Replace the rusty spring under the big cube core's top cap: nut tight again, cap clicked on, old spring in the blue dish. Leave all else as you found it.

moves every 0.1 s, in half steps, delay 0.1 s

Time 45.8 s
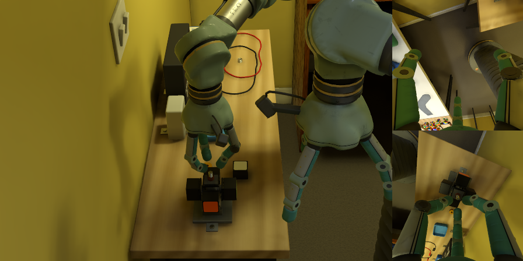C537 R495680464500600500403500523022t500481647i516509646m484509646e538608520 L537637399500600500478500598142t500582647i571459647m429459647e596587360

R503506503
R503514503
R502526506
R502532506
R503534505
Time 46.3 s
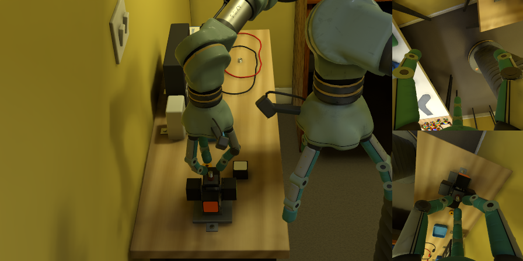C537 R495682464500600500403500523022t500481647i516509646m484509646e538610520 L537637399500600500478500598142t500582647i571459647m429459647e596587360

R503530503
R503522503
R503514503
hold
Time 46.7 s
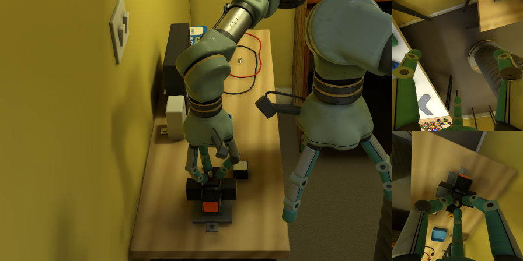C537 R495687465500600500403500523022t500481647i516509646m484509646e538613520 L537637399500600500478500598142t500582647i571459647m429459647e596588360

R502502501
hold
Rt500505500i497498501m504498501
hold
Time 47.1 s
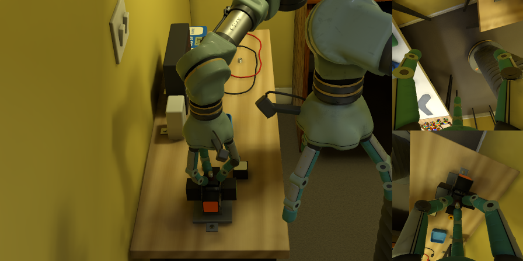C537 R495689465500600500403500523022t500481647i516509646m484509646e538614519 L537637399500600500478500598142t500582647i571459647m429459647e596587360

Rt500506500i496498500m505497500
Rt500505500i495497500m500500499
Rt500505500i495497500m500500499
Rt500500499i495497500
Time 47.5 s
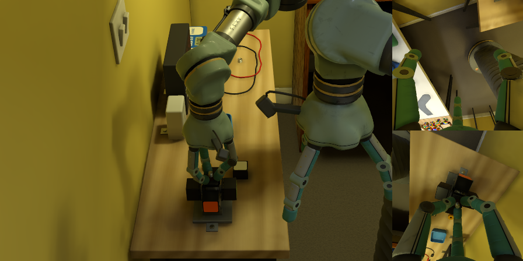C537 R495688465500600500403500523013t500487647i512507647m486508648e538614519 L537637399500600500478500598142t500582647i571459647m429459647e596587360

Rt500504498i496497498m506496498
Rt500507496i494495495m510495496
R503496505i495496496m508495496
R503490505t500505498i496497497m506497498
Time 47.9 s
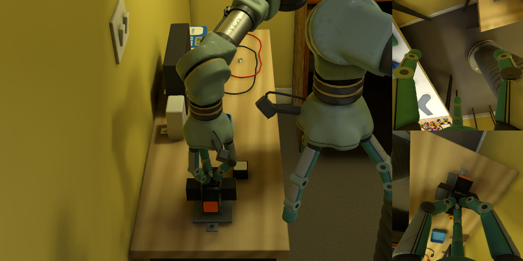C537 R495688464500600500403500523009t500488647i510506647m488507647e538614519 L537637399500600500478500598142t500582647i571459647m429459647e596588360

R503482503m505496497
R503476503i495496497
R503472503t500506497
R503472503
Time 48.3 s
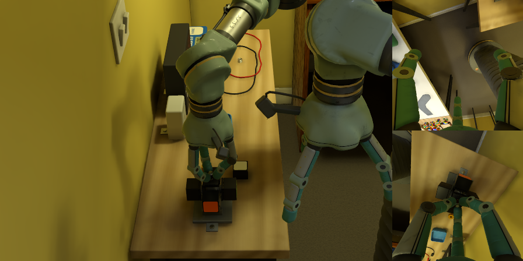C537 R495687465500600500403500523009t500488647i511506646m489507646e538613520 L537637399500600500478500598142t500582647i571459647m429459647e596587360

R503472503
R503472503
R503478503m505495497
hold
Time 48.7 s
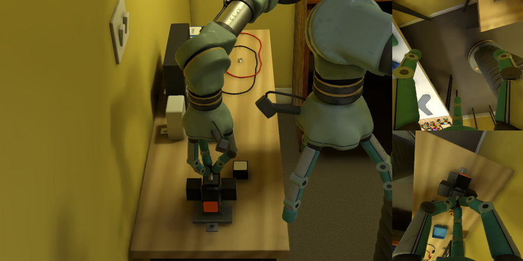C537 R495683465500600500403500523009t500488646i511506646m488507646e538610520 L537637399500600500478500598142t500582647i571459647m429459647e596587360

R502492501
hold
hold
hold
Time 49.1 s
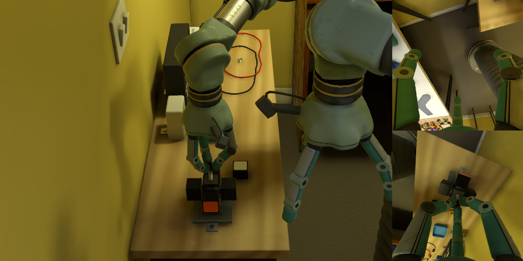C537 R495681465500600500403500523009t500488646i511506646m488507646e538609520 L537637399500600500478500598142t500582647i571459647m429459647e596587360

R505494513500502500500
R505492526500504500500
R507496550500506500500
R508502570500508500500
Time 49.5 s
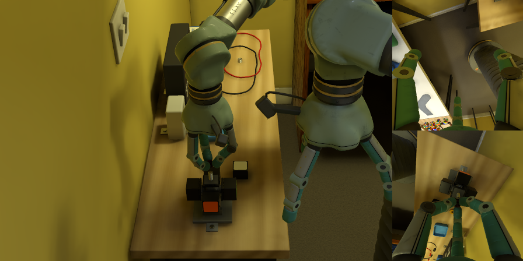C537 R495681466500600500403500524009t500488646i511506646m488507646e538609521 L537637399500600500478500598142t500582647i571459647m429459647e596587360

R508512595500512500500
R510520611500514500500
R511526623500516500500e504518613
R513530629500516500500e509522613
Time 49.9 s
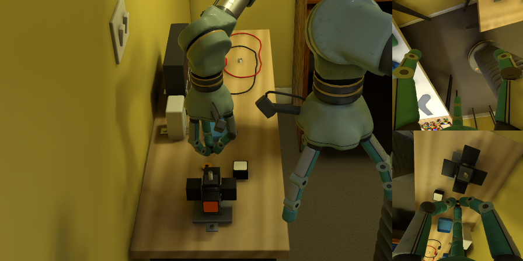C537 R496683481500600500405500530009t500488646i511506646m488507646e537608535 L537637399500600500478500598142t500582647i571459647m429459647e596587360

R513532629500516500500i495495496m505495497e514524610
R513532629499516498500
R513534629500518500500
R513536629500518500500
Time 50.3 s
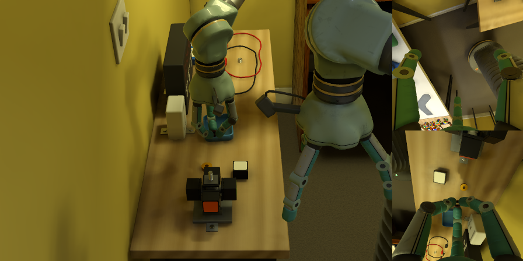C537 R498688501500600500408500539009t500488647i510505646m488506646e539611553 L537637399500600500478500598142t500582647i571459647m429459647e596587360

R512534625500516500500
R512532619502514499500
R511530605502514499500
R510526588502512499500
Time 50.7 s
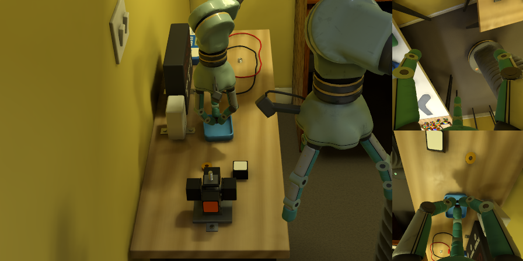C537 R499694521500600500412500547009t500488647i510505646m488506646e544614569 L537637399500600500478500598142t500582647i571459647m429459647e596588360

R508518564i496496498m505495497
R505510542500506500500
R504504524
hold
